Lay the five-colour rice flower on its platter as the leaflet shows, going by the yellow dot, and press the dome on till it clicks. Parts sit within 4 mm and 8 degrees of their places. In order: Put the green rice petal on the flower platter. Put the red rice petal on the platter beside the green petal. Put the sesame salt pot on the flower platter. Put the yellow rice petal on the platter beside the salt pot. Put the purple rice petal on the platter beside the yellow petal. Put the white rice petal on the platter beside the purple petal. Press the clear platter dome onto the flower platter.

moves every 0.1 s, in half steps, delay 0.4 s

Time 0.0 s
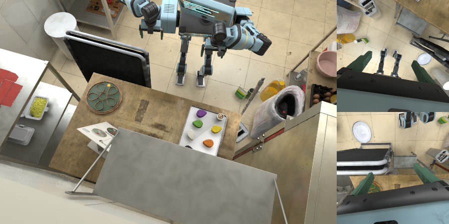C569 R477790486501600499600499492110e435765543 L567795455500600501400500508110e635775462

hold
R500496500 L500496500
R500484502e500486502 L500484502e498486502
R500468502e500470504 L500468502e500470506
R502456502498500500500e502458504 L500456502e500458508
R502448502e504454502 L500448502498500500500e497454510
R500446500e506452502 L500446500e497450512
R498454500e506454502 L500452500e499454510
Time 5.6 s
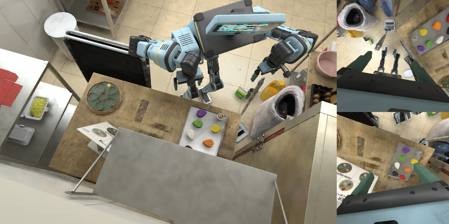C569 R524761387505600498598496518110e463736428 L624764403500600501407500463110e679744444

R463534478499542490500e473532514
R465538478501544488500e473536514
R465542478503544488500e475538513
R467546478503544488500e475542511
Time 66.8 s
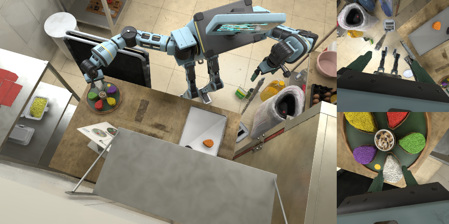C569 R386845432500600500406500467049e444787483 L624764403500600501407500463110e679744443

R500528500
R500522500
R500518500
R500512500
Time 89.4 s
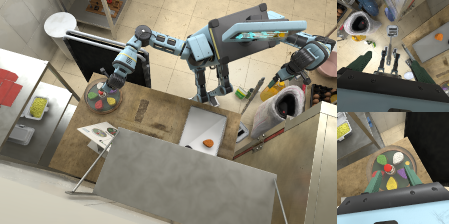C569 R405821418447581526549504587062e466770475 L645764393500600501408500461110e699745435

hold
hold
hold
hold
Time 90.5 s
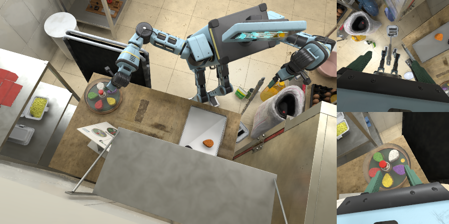C569 R409820419447581526549504587062e466770476 L645764393500600501408500461110e700745435

done
